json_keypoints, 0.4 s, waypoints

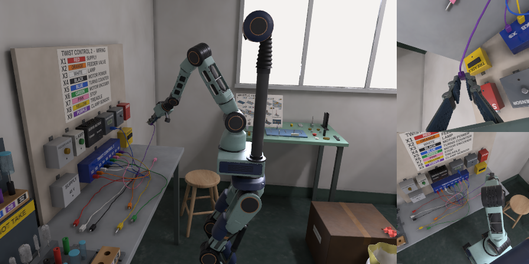R 542 -311 239, 62 -45 -64, 59 80 1, 15. Base. Camera 44 1430 744, 11 -95 -30, -99 -12 2
{"arm": {"points": [467.2, -256.8, 315.9, 531.2, -325.3, 239.1, 551.9, -297.4, 239.3]}, "base": [0.0, 0.0, 0.000]}

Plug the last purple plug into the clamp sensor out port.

{"arm": {"points": [471.0, -213.9, 343.1, 559.1, -242.2, 266.1, 563.2, -222.6, 266.1]}, "base": [0.1, 0.0, 0.000]}
